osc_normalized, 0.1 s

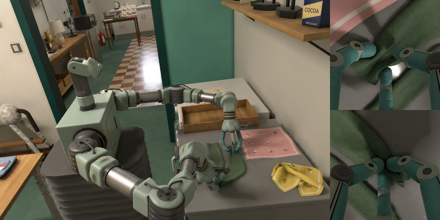R 504 -138 867, 36 24 -90, -75 -50 -44, 7, tips 0 -10 147, 11 5 146, -12 5 146. L 632 71 869, -3 -44 -90, -7 -89 44, 28, tips 0 20 147, 21 -10 147, -21 -11 146. Base. Camera 376 -937 1652, -4 89 -46, 99 -2 -13

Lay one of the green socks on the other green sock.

[-0.007, 0.001, -0.004, 0.000, 0.000, 0.000, 1.00, 0.000, 0.009, 0.000, -0.009, -0.004, 0.000, 0.008, -0.005, 0.001, -0.003, 0.002, -0.006, 0.000, 0.000, 0.000, 0.71, 0.000, -0.009, 0.000, -0.017, 0.008, -0.003, 0.006, 0.010, -0.004, 0.000, 0.000, 0.000]
